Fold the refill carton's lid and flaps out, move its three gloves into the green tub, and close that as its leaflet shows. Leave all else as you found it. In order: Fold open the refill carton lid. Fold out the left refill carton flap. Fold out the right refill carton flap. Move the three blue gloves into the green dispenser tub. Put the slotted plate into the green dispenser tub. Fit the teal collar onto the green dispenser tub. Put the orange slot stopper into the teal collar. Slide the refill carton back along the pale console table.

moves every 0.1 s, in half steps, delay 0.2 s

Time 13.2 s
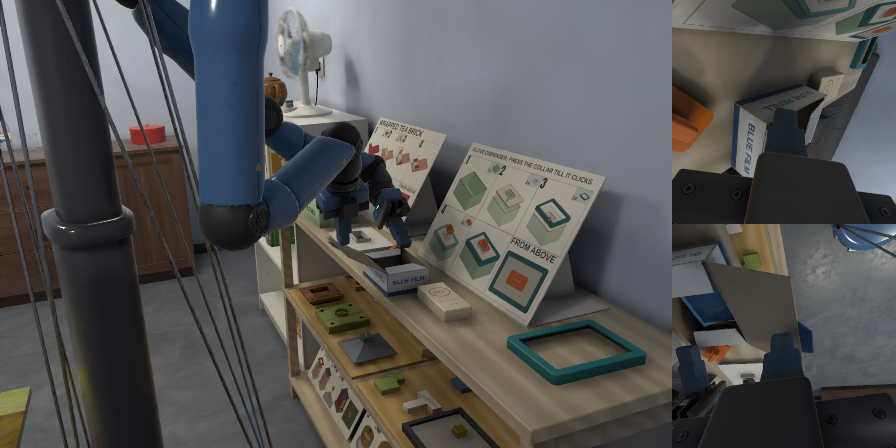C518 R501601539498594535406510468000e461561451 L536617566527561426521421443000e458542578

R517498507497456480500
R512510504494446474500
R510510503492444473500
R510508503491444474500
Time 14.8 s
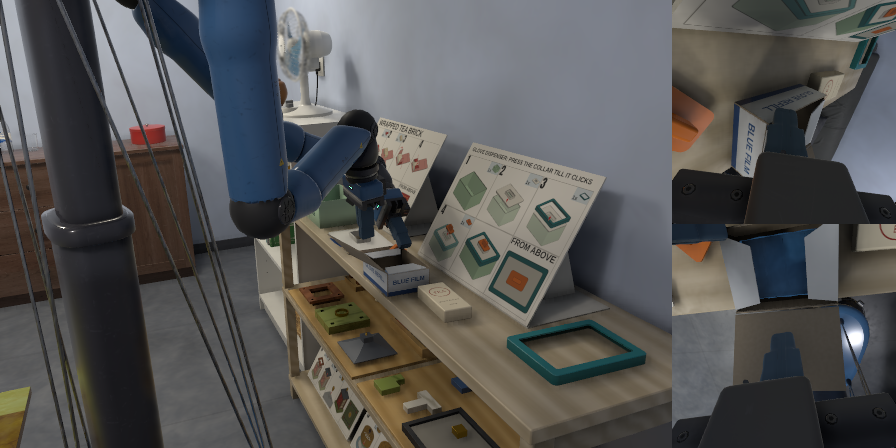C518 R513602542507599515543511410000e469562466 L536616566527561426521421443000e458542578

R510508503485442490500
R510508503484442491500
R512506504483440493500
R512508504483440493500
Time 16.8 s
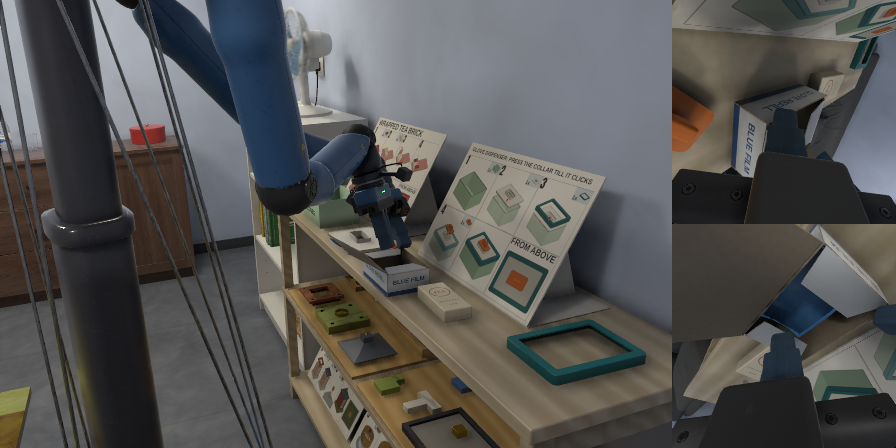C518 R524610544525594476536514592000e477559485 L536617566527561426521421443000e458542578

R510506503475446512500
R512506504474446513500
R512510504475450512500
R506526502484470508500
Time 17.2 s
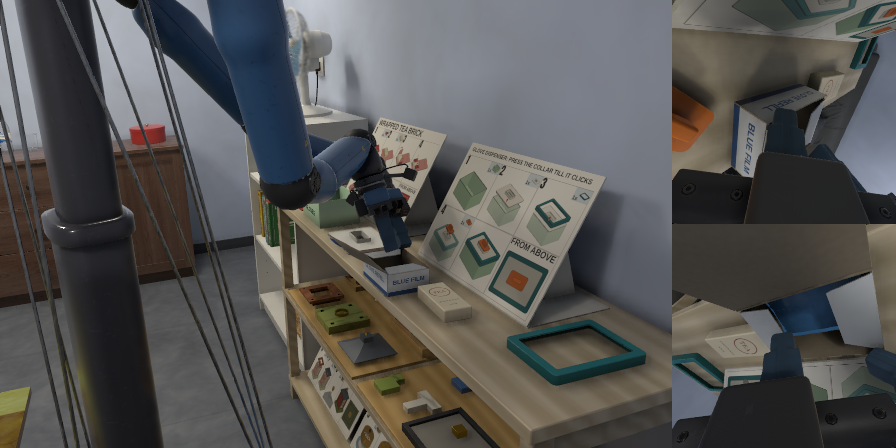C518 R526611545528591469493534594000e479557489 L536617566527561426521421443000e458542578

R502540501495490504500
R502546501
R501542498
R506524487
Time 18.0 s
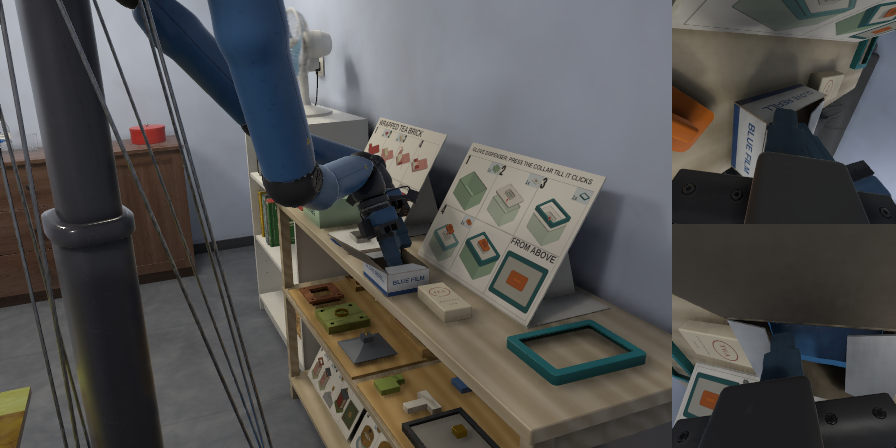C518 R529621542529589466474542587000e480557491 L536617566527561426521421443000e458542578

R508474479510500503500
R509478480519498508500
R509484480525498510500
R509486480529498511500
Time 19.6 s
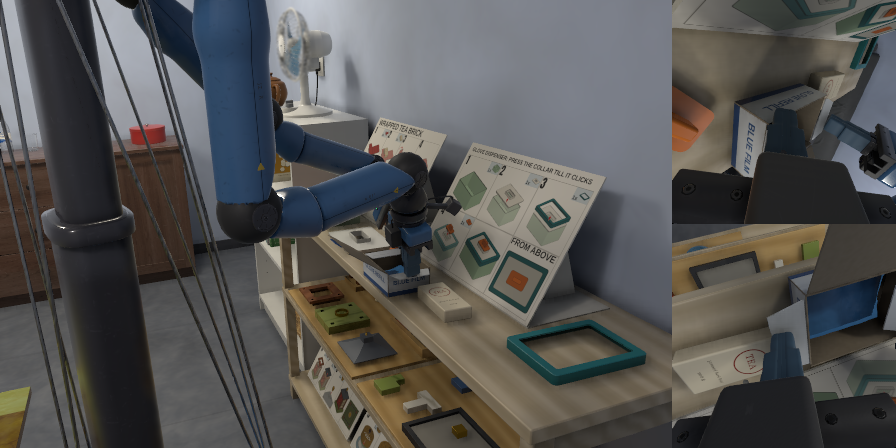C518 R534617526508595530466474591000e465562461 L536617566527561426521421443000e458542578

R502500501
hold
R502488504
R501472508
R498460513
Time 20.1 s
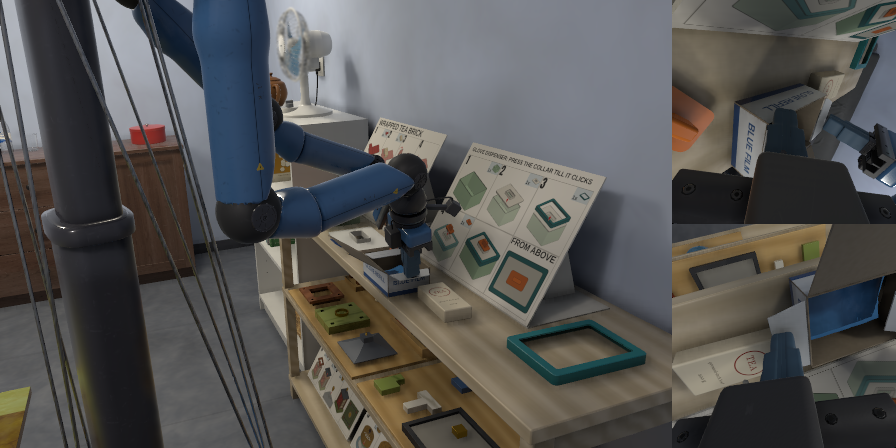C518 R534617526508595530466474591000e465562461 L536617566527561426521421443000e458542578

R496454519
R490470535505500503500
R482496556511500505500
R478514570514498505500
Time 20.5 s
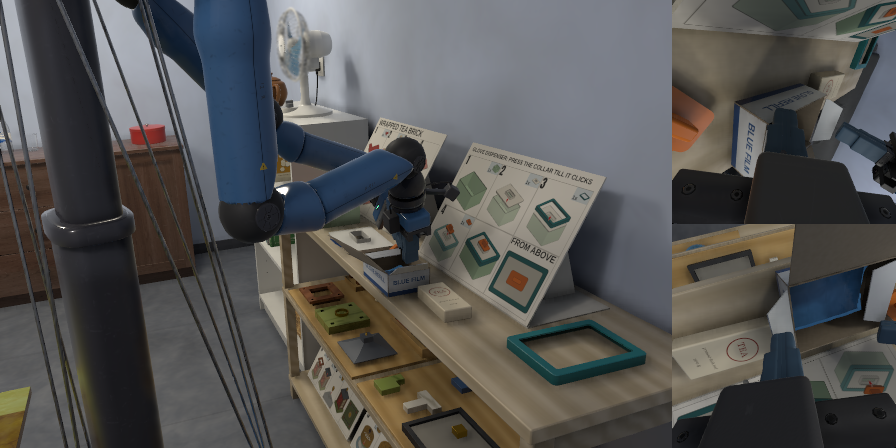C518 R533609529508595530466474591000e466562462 L536617566527561426521421443000e458542578

R476518576515498506500
R478516573515498506500
R481514562514500505500
R488524541510500503500
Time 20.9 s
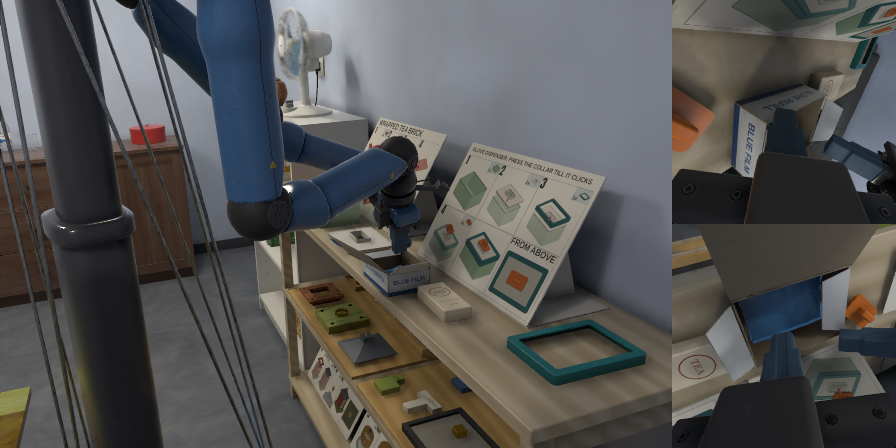C518 R529610543504592539467465587000e469562465 L536617566527561426521421443000e458542578

R496540517
R500546503
R501546498
R499532509
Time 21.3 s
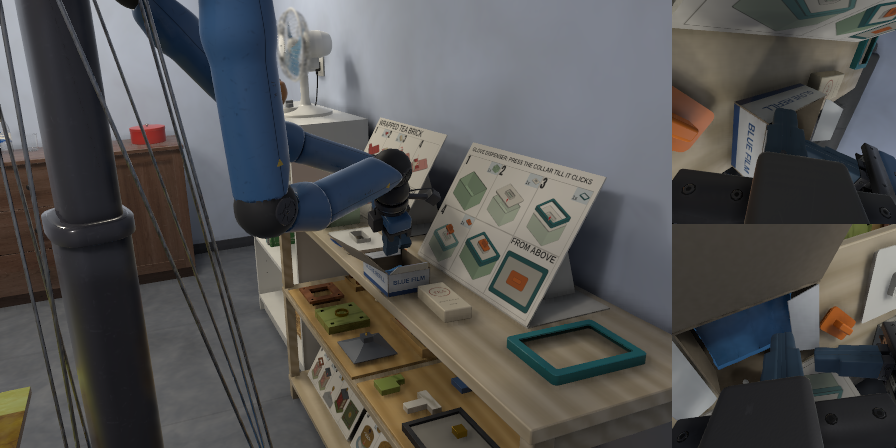C518 R526616552502589545467458585000e471562467 L536617566527561426521421443000e458542578

R494510523
R494490523
R495476514
R495468514
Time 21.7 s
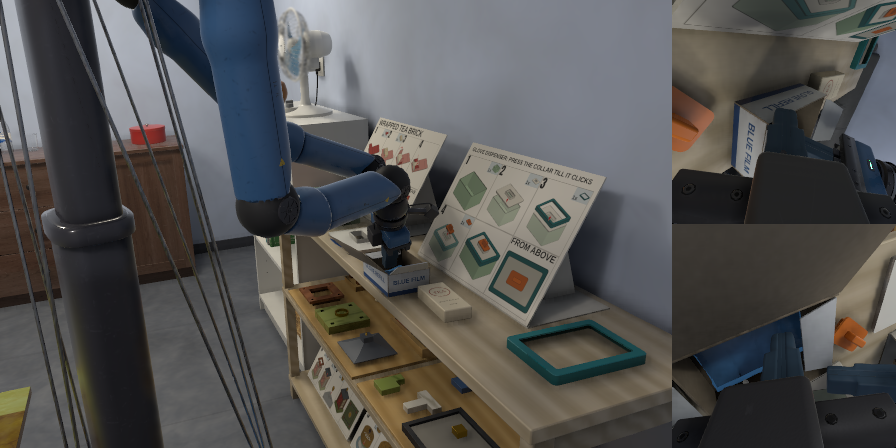C518 R525622554502589546467458584000e472562468 L536617566527561426521421443000e458542578

R493466520
R492468526502500501500
R494472530503500502500
R494478533504498501500
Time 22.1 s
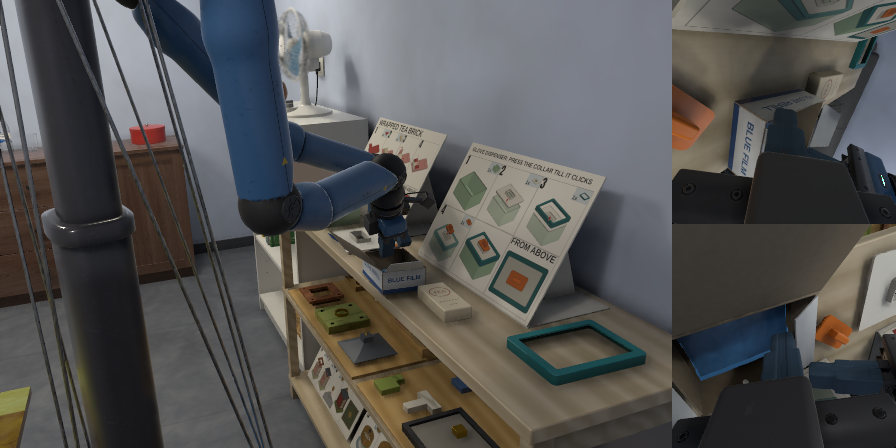C518 R524616557503589545467458585000e472561469 L536616567527561426521421443000e458542579

R490486532504498501500
R488496531503500502500
R490506532503500502500
R490518527
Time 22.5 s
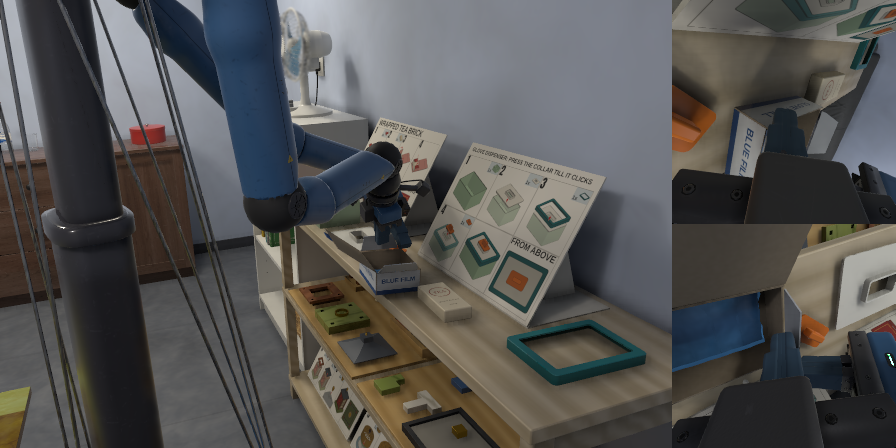C518 R522612564502588547467456583000e474561472 L536617567527561426521421443000e458542578

R493528520502500501500
R498524513
R501512506503500500500
R500504500
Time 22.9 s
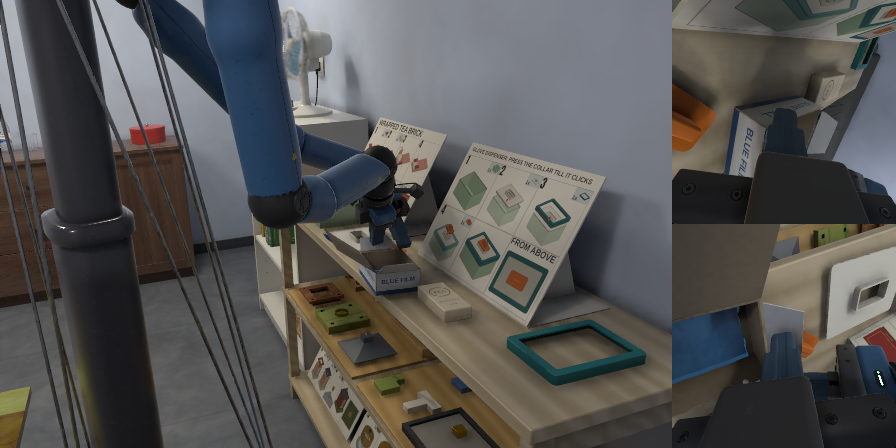C518 R519615570501587549467454583000e475561475 L536617566527561426521421442000e458542578

hold
R500500500
hold
hold
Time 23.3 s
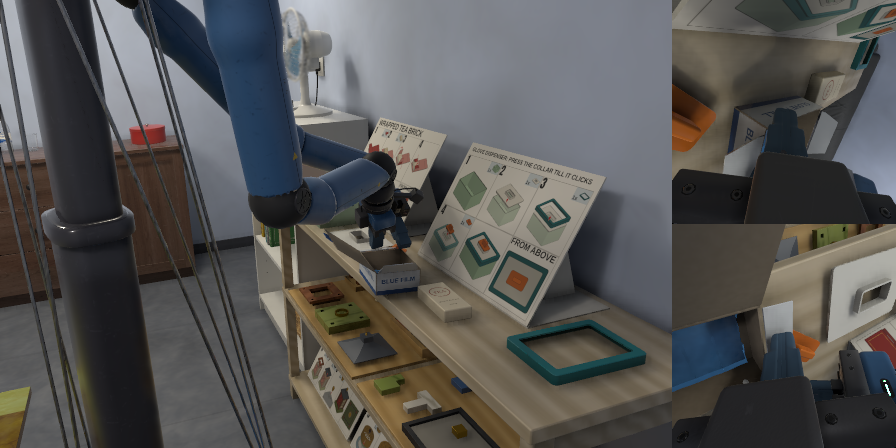C518 R519617571501587550467453582000e475561475 L536617566527561426521421442000e458542578

hold
hold
hold
R502486497
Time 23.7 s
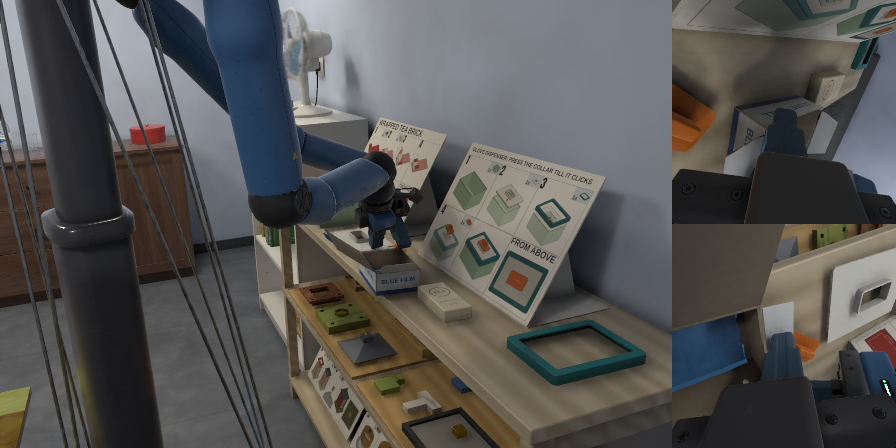C518 R519617571501587550467453582000e475561475 L536617566527561426521421442000e458542578

R505468493 L498506496
R505456489 L498494496
R508454479499504502500 L498482499
R516472450495524507500 L496476509
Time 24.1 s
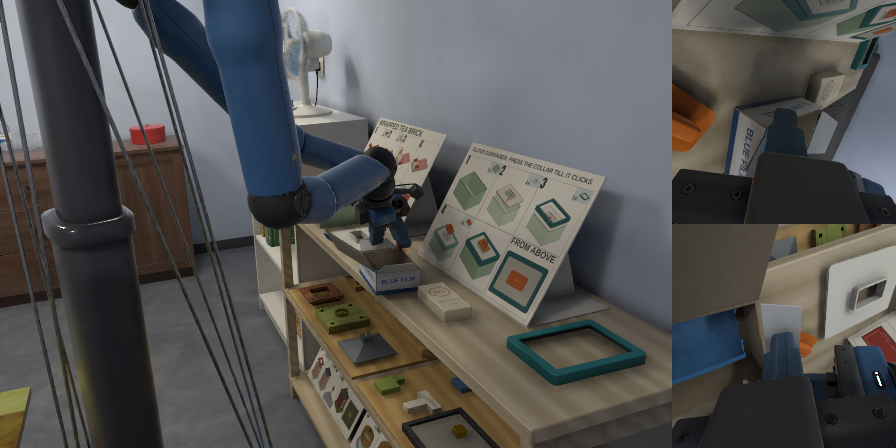C518 R519613570501587550467453582000e475561474 L536617566527561426521421442000e457542578

R523494423492544511500 L492472519503502500500
R525502422492548511500 L488466514515502503500
R523502433494544508500 L489458505527504507500
R524502439495542507500 L488454499533504509540
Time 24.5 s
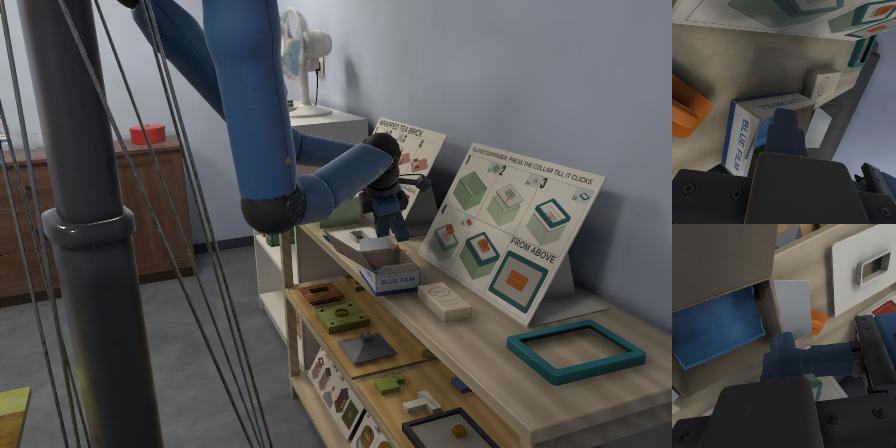C518 R523607560505588546485455588000e472562469 L535612568527562426521422441000e454545577

R539502432496548509500 L482454480544506511540
R554502423496556509500 L471456455554508516540
R567498422498562506500 L462474439561508518540
R574496430501564506500 L458496428561510518540
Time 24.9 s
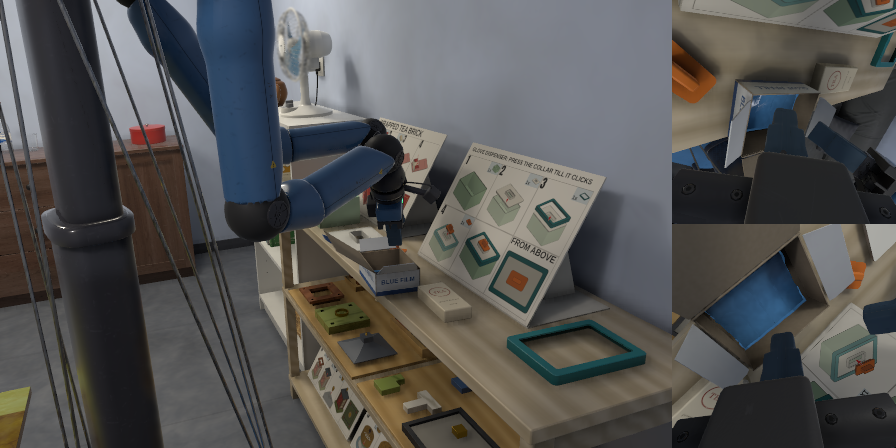C518 R529607545514591540519458589000e467562463 L531602568520581445523442422000e446551569

R583494438502564504500 L460518432555510519540
R588494442503564502500 L467534447549508517540
R582494450504560501500 L479528471532506510540
R572494458506552499500 L493510490512502504539
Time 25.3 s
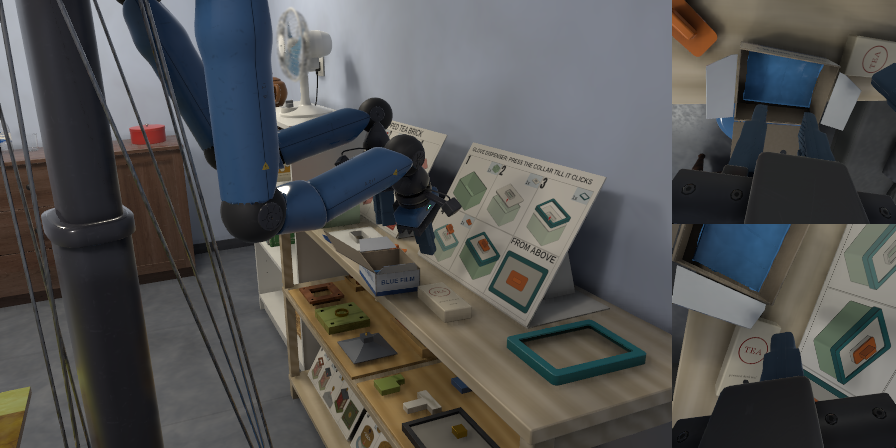C518 R545607529526592530560460569000e467562463 L523600553505599486523485404041e441555555

R547496475504532498500
R516498492
hold
R498498499500500500500
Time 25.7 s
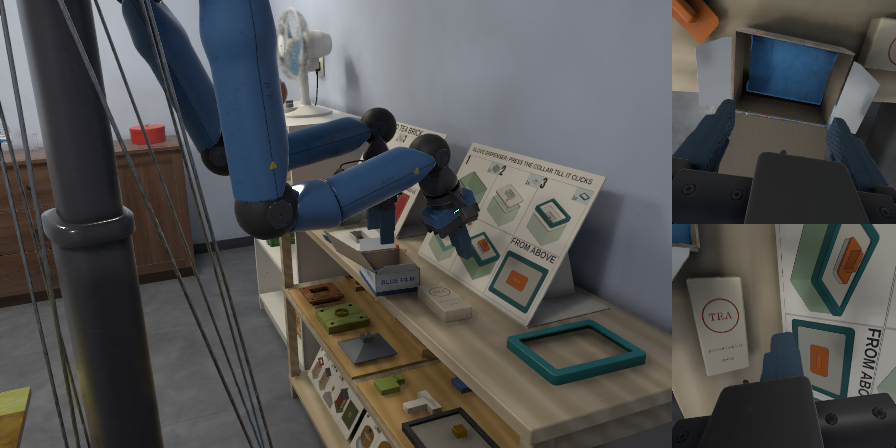C518 R560606520536591523581458541000e471562465 L520604549500600501521501402094e440555551

R500500500 L500502500
L512516501499502502500
L525534503499504502500
L522552503
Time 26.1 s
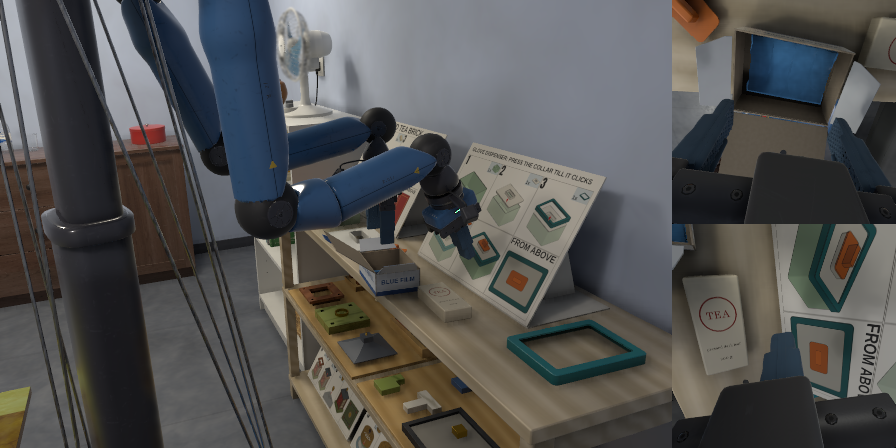C518 R560605519536591522581458540000e471562465 L520604549500600500521500402094e441555551

L513562502
L504568501
L501570498
L498558499
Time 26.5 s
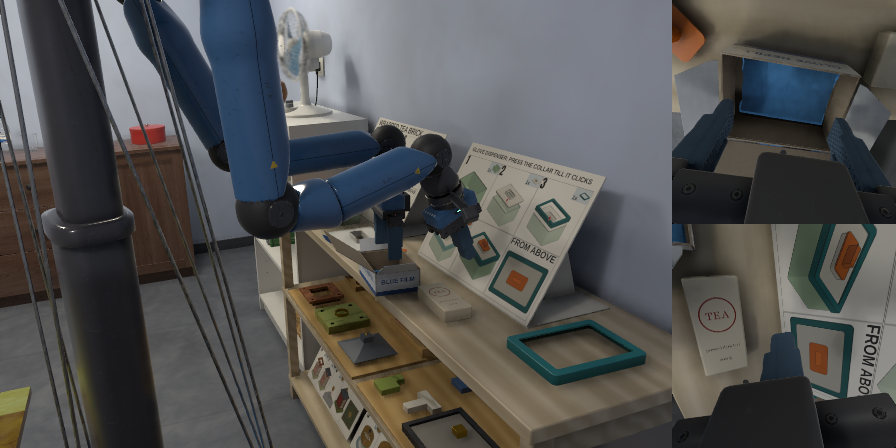C518 R561606519536591522581458540000e471562465 L524615550499600500519500402094e445554552

L500540500
L500530500
L500526500500500500496
L500516500
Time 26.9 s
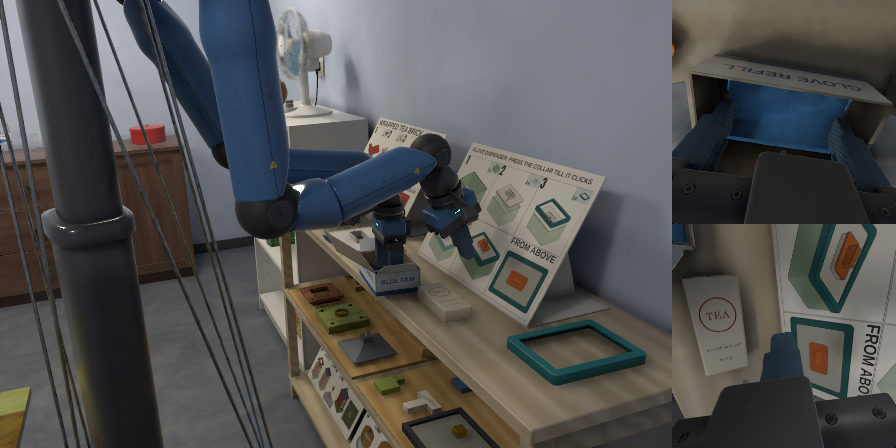C518 R561605519536591522581458540000e471562465 L524628550499600500519500402094e447553552

L497512500500500500490
L497512500500498500490
L497512500500498500490
L497512500499498502490
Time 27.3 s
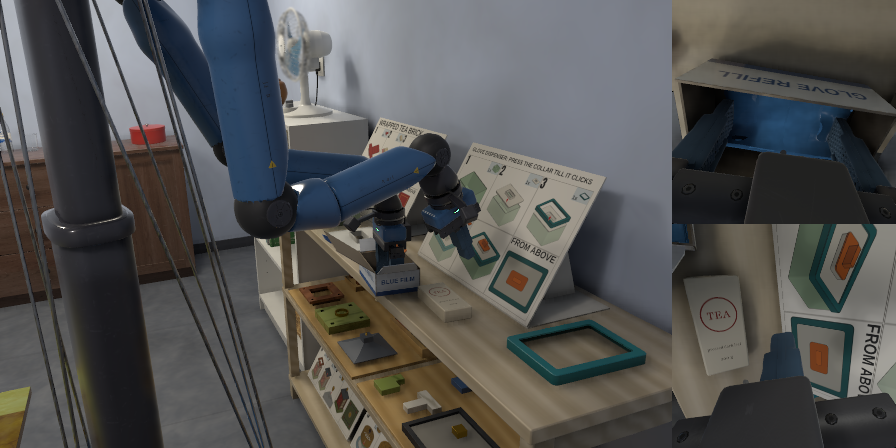C518 R560605519536590522581458540000e471562465 L525630550500600500519500402094e448552552

L497512500499498502490
L497512500500498500490
hold
hold
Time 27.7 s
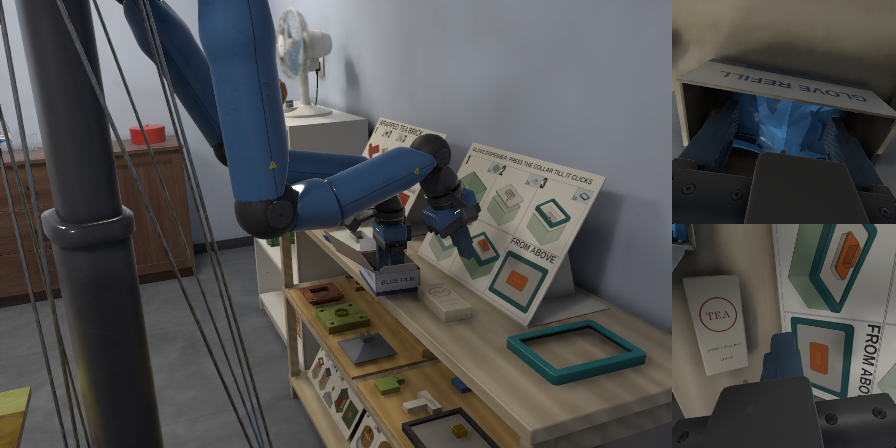C518 R560605519536591522581458540000e471562465 L525630550500600500521500402084e447552552

L496512499499498502490
L496512499499498502490
L496512499499498502490
L496510499499498502490
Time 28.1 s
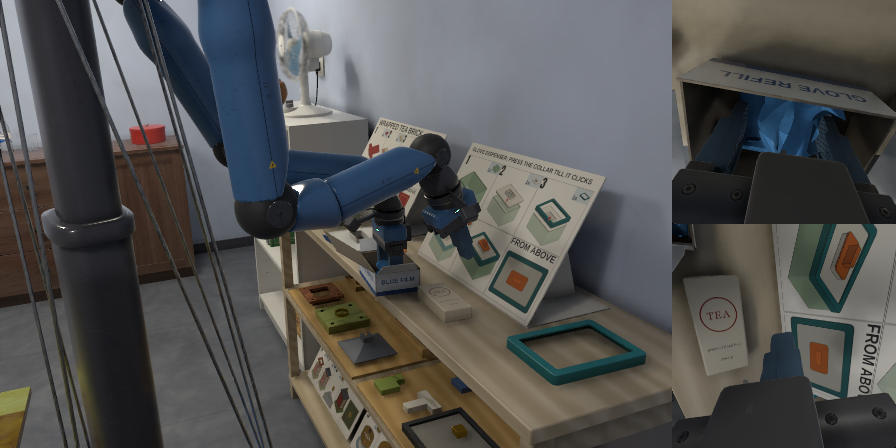C518 R560605519536591522581458540000e471562465 L525630550500600500522500402065e447552552

L496508499499498502490
L497506500
L497502500500498500490
L497502500500498500490
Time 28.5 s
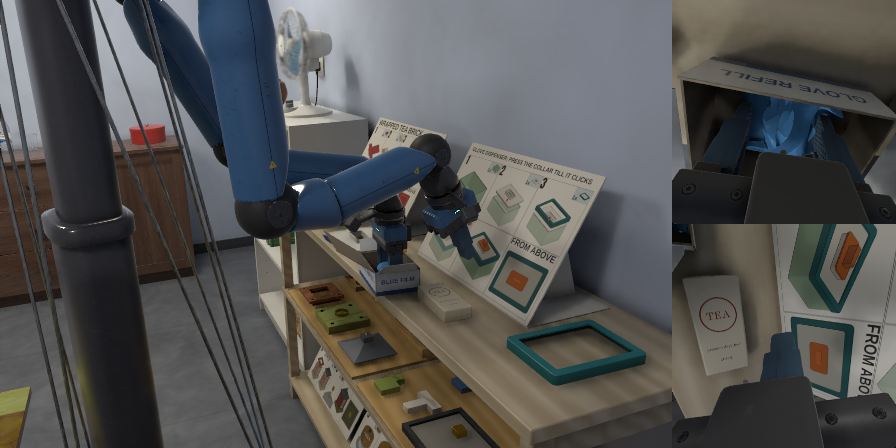C518 R560605519536591522581458540000e471562465 L525630550500600500523500403056e447552552

L497502500500500500490
L497502500499500502490
L498502499499500502490
L498502499500500500490
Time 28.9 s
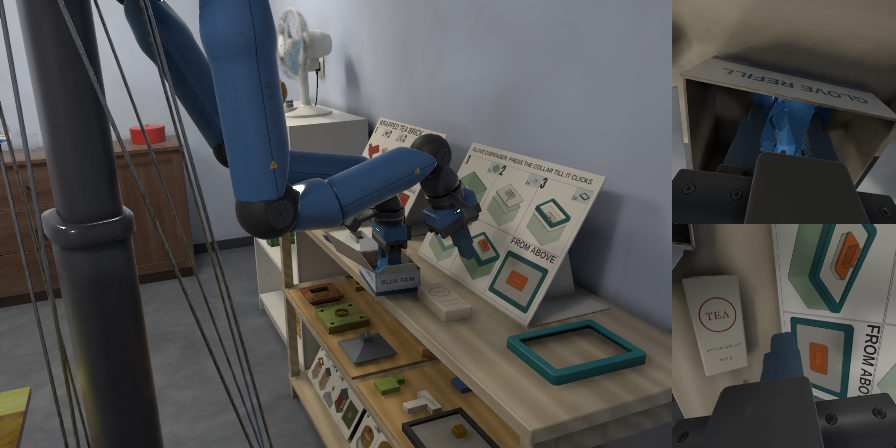C518 R561605519536591522581458540000e471562465 L525630550500600500524500403036e447553552

L498502499500500500490
hold
L497502500500500500490
L497502500500500500490
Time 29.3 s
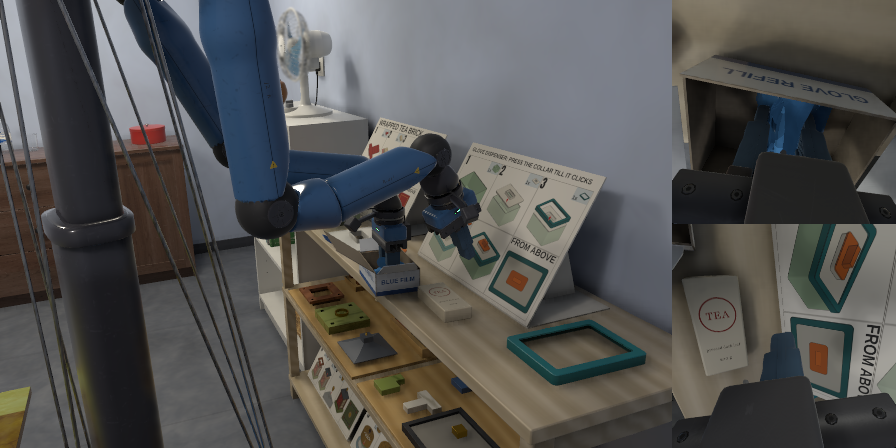C518 R561605519536591522581458540000e471562465 L525630550500600500524500403026e447552552

L498502499500500500490
hold
hold
L497502500499500502492
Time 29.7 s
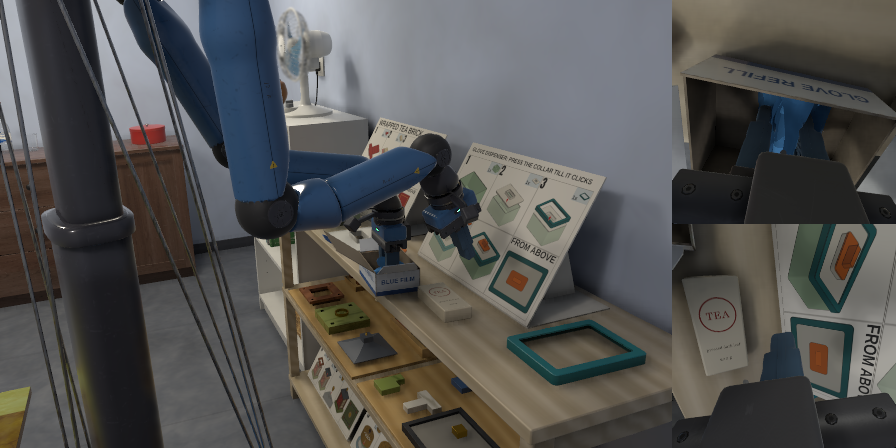C518 R561605519536591522581458540000e471562465 L525630550500600500524500403026e447553552

L497502500499500502492
hold
L500502500500500500495
hold
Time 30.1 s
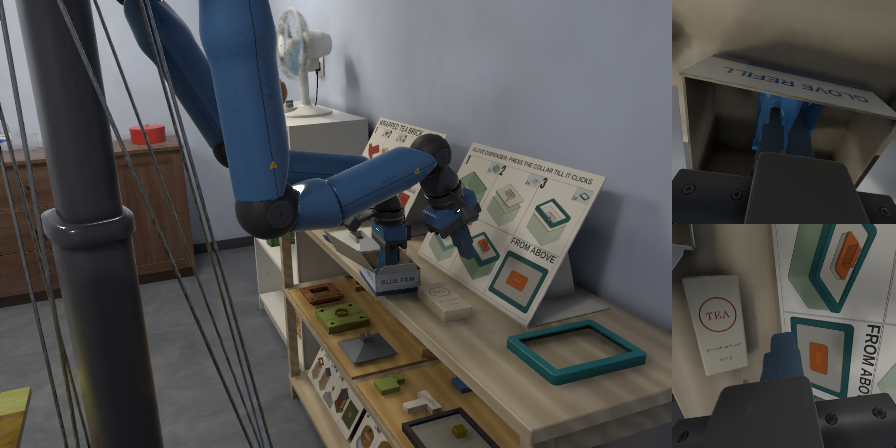C518 R561605519536591522581458540000e471562465 L525630550500600500524500403007e447552552

hold
L497482500500502500500
L497458500
L500432500501504498500
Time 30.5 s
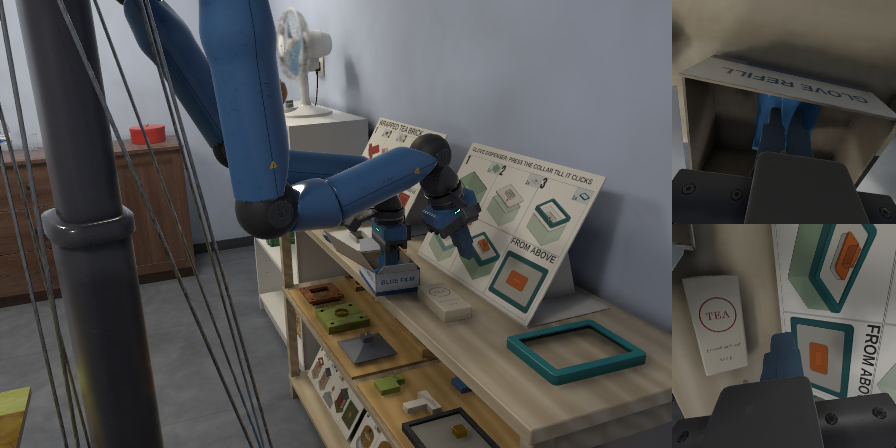C518 R561605519536591522581458540000e471562465 L525630550500600500524500403006e447552552

L500412500502506497500
L498408499505504486500
L498410499509502477500
L500412500511500471500
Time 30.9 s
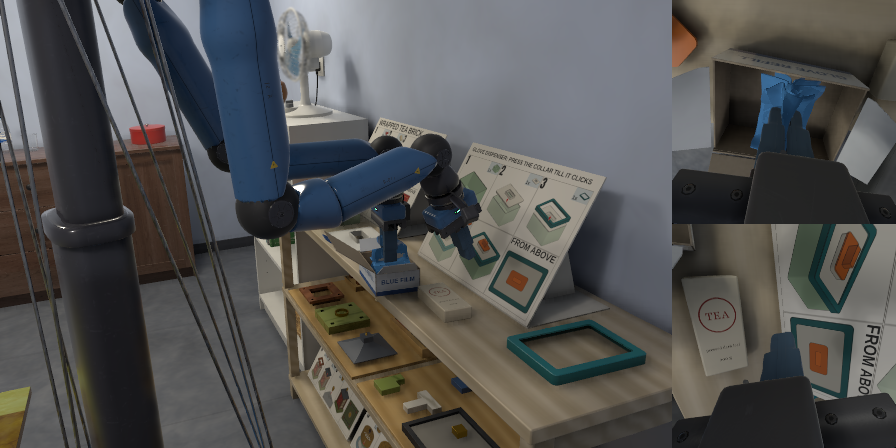C518 R561606519536591522581458540000e471562465 L525616550502600500521500402006e444554552

L500412500512500469500
L500408500512500469500
L500404500510500468500
L500404500510500468500
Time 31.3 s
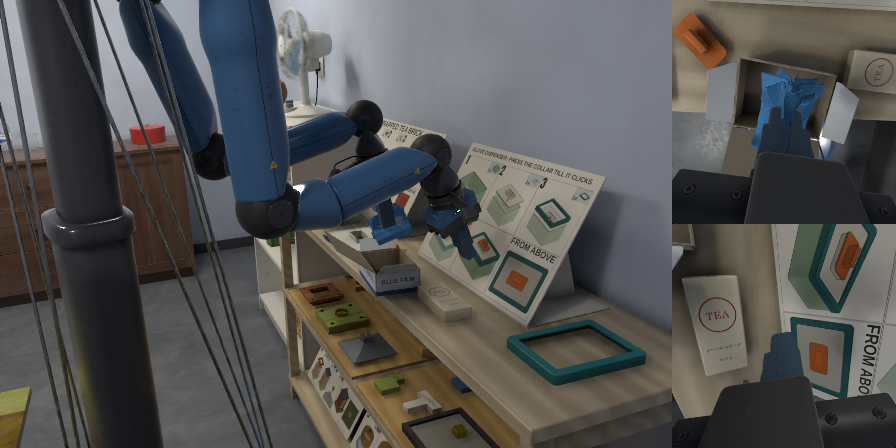C518 R561605519536591522581458540000e471562465 L524596550523597508521503402006e434558551

L500408507511496471500
L490440542504484481500
L480478577493472493500
L475494598486466495500
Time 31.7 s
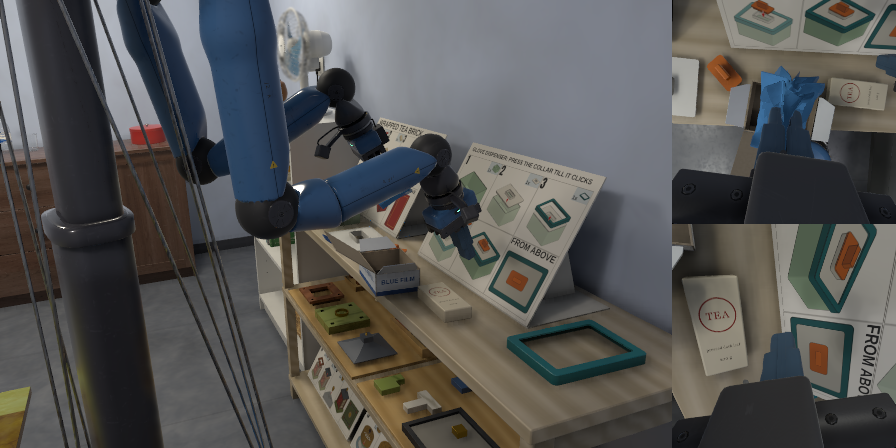C518 R561605519536591522581458540000e471562465 L524575550545588515523505403006e427559550

L474494606486464495500
L474494606488462496500
L473492604489460495500
L473492604489462495500
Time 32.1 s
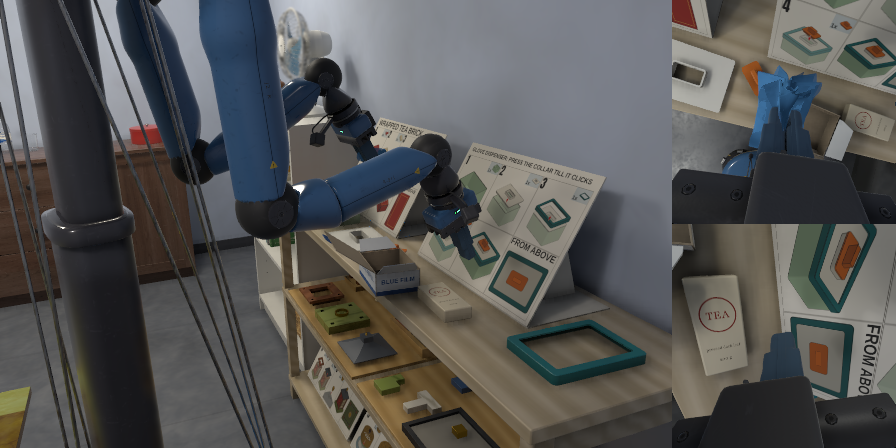C518 R561606519536591522581458540000e471562465 L519571570545587519545495411006e424560554

L472494602489462495500
L472494605489462495500
L472494605490462493500
L472494605490462493500
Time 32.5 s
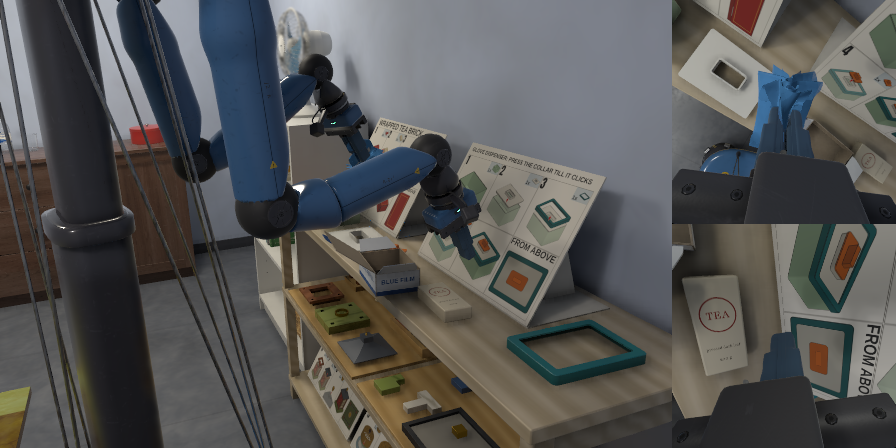C518 R561605519536591522581458540000e471562465 L513570593542588523569485429006e424560558

L473492604490462493500
L473492604489462492500
L473492604490462490500
L473494604491462491500
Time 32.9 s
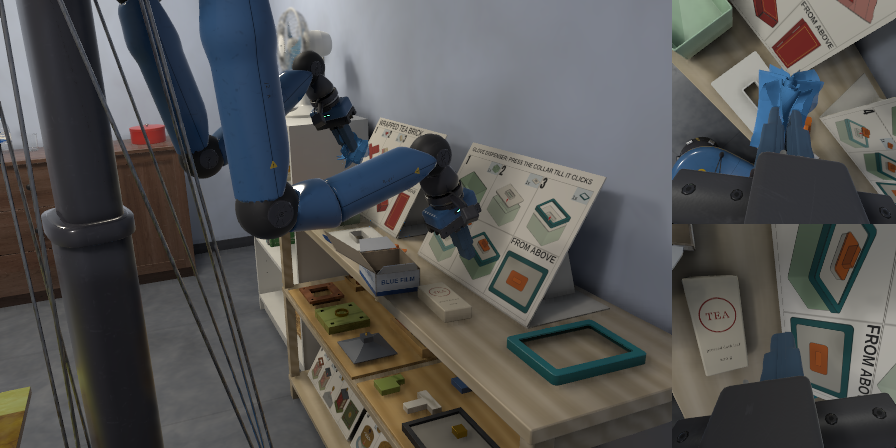C518 R561605519536591522581458540000e471562465 L507569617540588527585476453006e426559565

L472494605491462491500
L472492605491462491500
L473492604491462491500
L473492601493462490500
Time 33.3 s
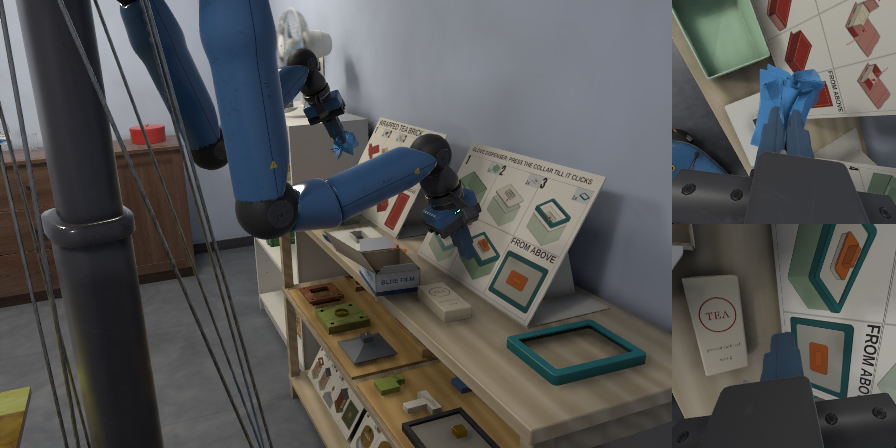C518 R561605519536591522581458540000e471562465 L501567641537587531593467482006e430556574

L474492599493462490500
L476492589493468490500
L479494571496474492500
L489496539498484496500
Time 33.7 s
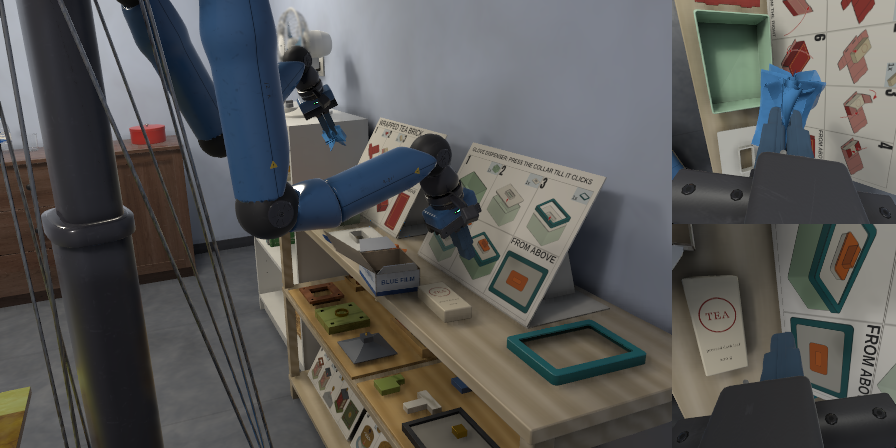C518 R561606519536591522581458540000e471562465 L496566663534587535591460512006e433551586

L497498510
hold
hold
hold
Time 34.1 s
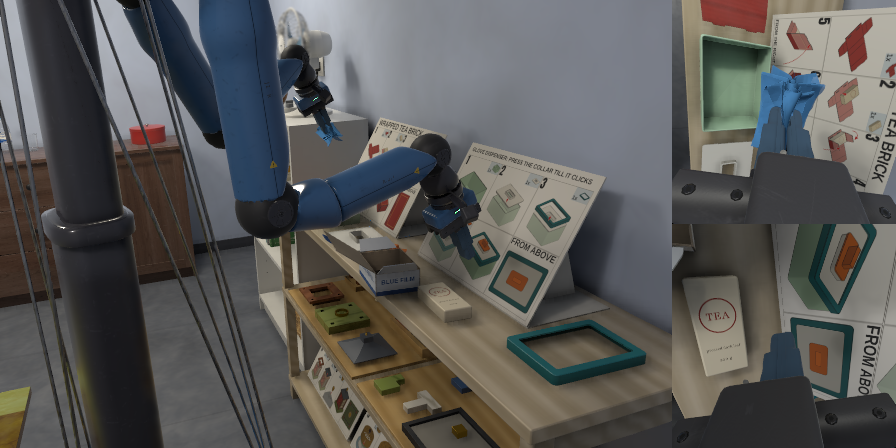C518 R561605520536591522581458540000e471562465 L493565674533587537587457524006e433548592

hold
hold
L501528498
L502558497
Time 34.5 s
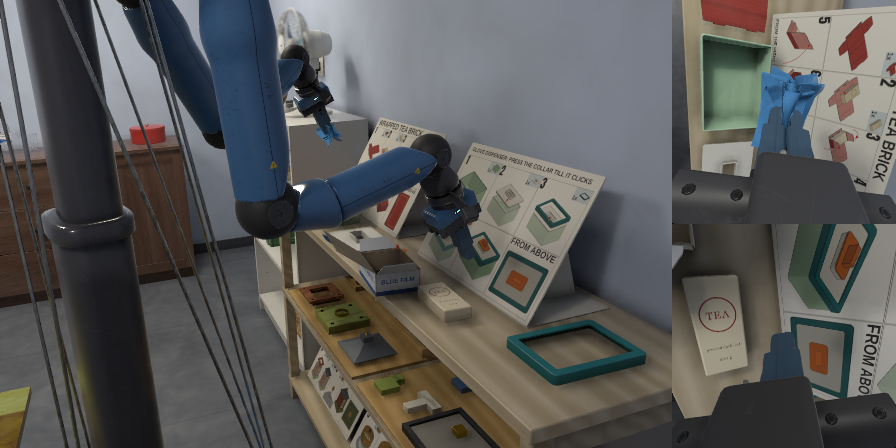C518 R561606519536591522581458540000e471562465 L493565673533587537587457524006e433549591

L502574497496500502500
L500578497495500504500
L498580499495500504500
L500580500494500505500
